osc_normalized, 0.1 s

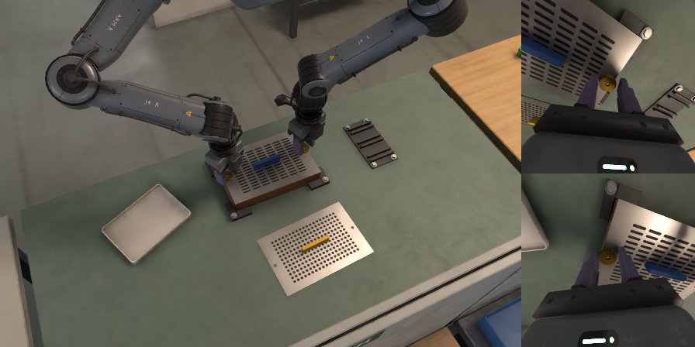R 280 -264 68, 0 1 -100, -46 89 1, 37. L 281 -31 69, 0 0 -100, -31 95 0, 36. Base. Camera 924 -453 1087, -50 22 -84, 41 91 0

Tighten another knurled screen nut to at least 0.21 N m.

[-0.002, -0.001, 0.079, 0.000, 0.000, 0.095, 0.22, 0.012, -0.010, 0.077, -0.036, -0.014, 0.082, -0.05, 0.000, 0.000, 0.000]
